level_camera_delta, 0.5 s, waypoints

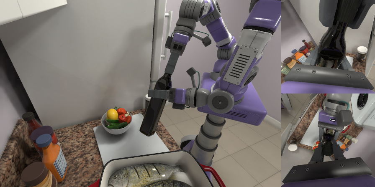R 111 208 488, -30 87 -39, -20 -46 -87, 31. L 64 295 462, -84 23 49, 53 49 69, 56. Camera 567, 1 54 84, 100 -2 0

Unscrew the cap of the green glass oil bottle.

R501498501538390549469 L500499500499500501490
